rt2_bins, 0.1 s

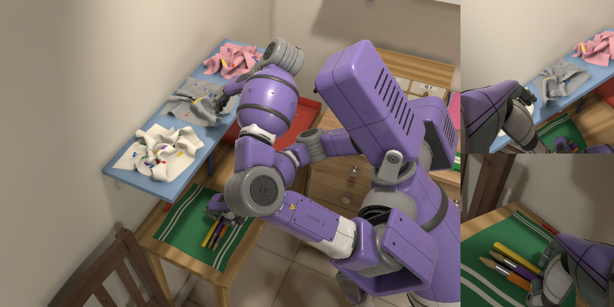R 536 88 18, 0 0 -100, 100 2 0, 14, tips 17 26 106, 17 67 108, 7 44 74, -10 40 66. L 485 10 448, 0 0 -100, -100 0 0, 96, tips 15 12 123, 21 -106 124, 4 -106 125, -13 -107 122. Base. Camera 117 732 1168, 34 -59 -73, -89 -46 -4

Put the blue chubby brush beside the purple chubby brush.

0 134 121 130 128 126 133 217 128 128 128 128 128 128 128 128 128 128 128 128 128 128 128 128 128 128 0 128 128 128 128 128 128 128 128 128 128 128 128 128 128 128
